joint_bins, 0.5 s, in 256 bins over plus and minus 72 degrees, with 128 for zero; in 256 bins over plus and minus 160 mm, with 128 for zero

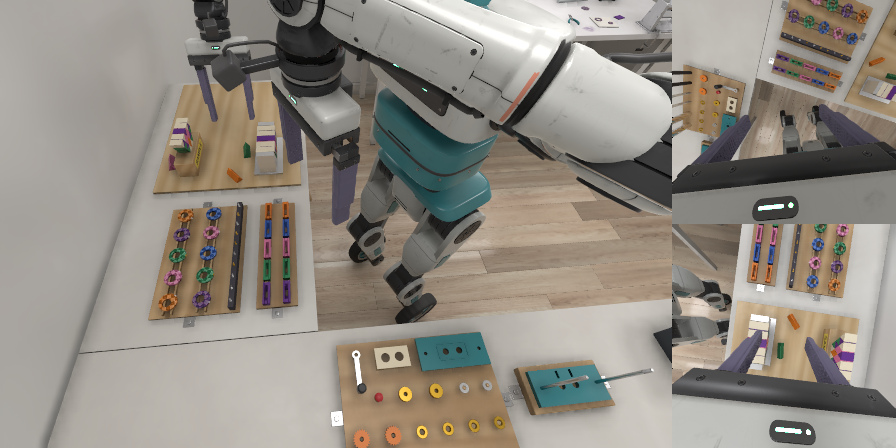R joints 119 73 -113 112 -72 76 153, 431 -293 1022, 13 28 -95, 90 -44 -1, 80. L joints 127 30 -99 94 -58 98 -117, 422 123 1168, 0 0 -100, 0 -100 0, 128. Torso joints 385. Base. Camera 572 408 1532, -31 -47 -83, -85 52 2

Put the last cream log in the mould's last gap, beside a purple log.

121 82 126 92 127 142 135 160 128 128 128 128 128 128 128 255 127 128 128 128
